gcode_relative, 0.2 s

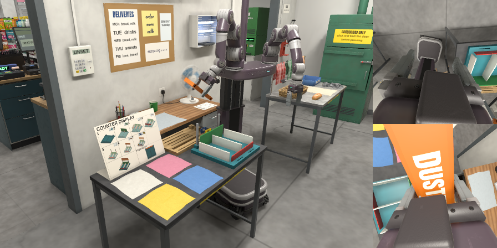R 127 -558 380, -18 -62 -77, -93 -15 33, 79. L 458 -25 293, 0 0 -100, 0 -100 0, 94. Base. Camera 1468 -1557 832, -77 52 -37, 56 83 -1

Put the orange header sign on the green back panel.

T1 G91 G1 X1.6 Y1.0 Z-3.4 A-1.7 B7.2 C-2.7 S69.2
